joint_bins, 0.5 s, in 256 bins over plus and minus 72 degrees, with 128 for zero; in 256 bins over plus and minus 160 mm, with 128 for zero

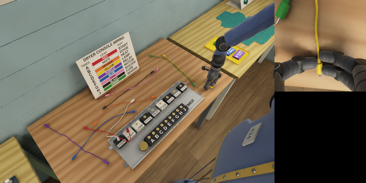R joints 38 97 -91 112 -42 -12 -158, 272 -711 4, -7 0 -100, -22 -98 2, 4, tips 0 -16 158, 15 6 160, -15 14 160. Torso joints 892. Base. Camera 307 243 1031, 31 -52 -80, -87 -49 -2

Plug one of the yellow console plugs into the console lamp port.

128 128 128 128 128 128 128 0 128 128 128 128 127 128 128 127 128 128 128 128 128
